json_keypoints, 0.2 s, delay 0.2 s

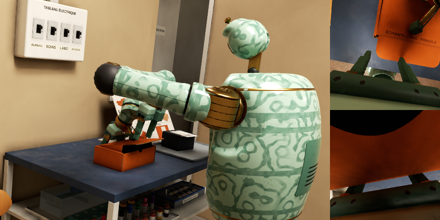R 647 0 911, 46 1 -89, -2 100 0, 85. L 424 80 1025, 27 1 -96, 0 -100 -1, 66. Base. Camera -373 1201 1317, 53 -84 -14, -83 -55 12
{"right": {"points": [591.8, -0.9, 1017.8, 647.5, -52.4, 911.1, 645.9, 52.1, 911.0]}, "left": {"points": [391.0, 78.1, 1140.3, 423.8, 36.8, 1024.3, 423.9, 122.6, 1025.5]}, "base": [0.0, 0.0, 0.000]}

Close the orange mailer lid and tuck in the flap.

{"right": {"points": [591.6, -0.7, 1014.4, 648.7, -52.3, 908.5, 647.0, 52.3, 908.3]}, "left": {"points": [394.0, 26.2, 1129.5, 424.6, -17.9, 1013.2, 425.3, 72.0, 1014.0]}, "base": [-0.1, 0.0, 0.000]}
